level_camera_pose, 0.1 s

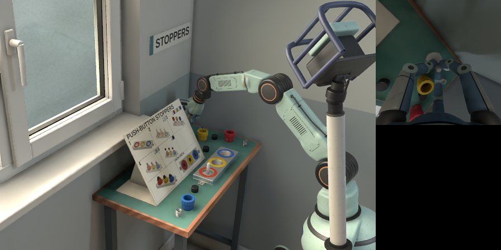R 36 901 1853, -35 89 29, 20 -23 95, 8, tips 0 -11 146, 9 5 146, -13 8 146. Base. Camera 997, 2 44 90, 100 -5 0
R509725713465589529520477595008t500500500i500500500m500500500 B500500500

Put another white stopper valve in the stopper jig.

R518722708467590527517478596000t500508496i491495495m511493494
